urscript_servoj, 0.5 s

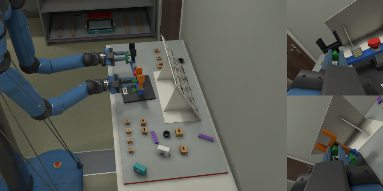R joints -48 13 66 -103 -44 159, 584 115 187, 100 9 0, 6 -62 -78, 20. L joints 25 -7 86 116 -23 -158, 572 356 171, 100 7 -1, 5 -76 -65, 20. Torso joints 751. Base. Camera 467 -1187 1348, 9 71 -70, 99 -13 0
servoj([-0.8347, 0.2206, 1.1441, -1.7891, -0.7658, 2.7691]) # right
rq_move(200) # right
servoj([0.4340, -0.1248, 1.5028, 2.0240, -0.4082, -2.7618]) # left
rq_move(200) # left
set_torso([0.751])
set_base([0.000, 0.000, 0.0000])

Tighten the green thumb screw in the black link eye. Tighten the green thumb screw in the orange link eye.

servoj([-0.8353, 0.2178, 1.1487, -1.7897, -0.7641, 2.8608]) # right
rq_move(229) # right
servoj([0.4353, -0.1237, 1.4941, 2.0590, -0.4174, -2.8924]) # left
rq_move(229) # left
set_base([0.000, 0.000, -0.0003])
